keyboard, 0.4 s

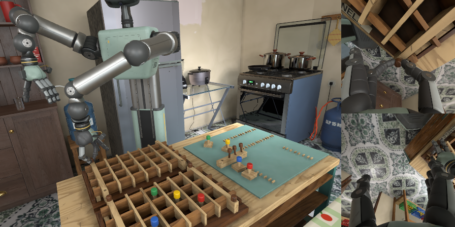R -592 193 888, 0 100 0, 97 0 -23, 126, tips 0 -75 145, 23 74 147, 0 74 147, -23 74 147. L -382 459 808, 2 100 6, -32 6 -94, 10, tips 0 15 143, 23 -87 141, 0 -13 146, -23 -78 145. Base. Camera 542, -2 32 95, 100 6 0

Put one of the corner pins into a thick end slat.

L> d1 r1 x10 thumb 0 7 4 middle 0 -9 6
